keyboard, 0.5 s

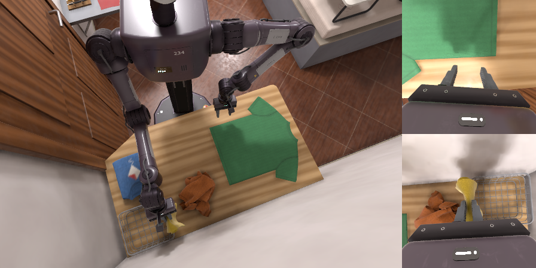R -133 980 -104, 15 90 -41, -94 0 -35, 13. L 135 1084 408, 5 97 -26, -98 0 -19, 55. Base. Camera 1159, 1 96 26, 100 -1 0

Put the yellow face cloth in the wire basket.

R> a30 f34 s9 x5
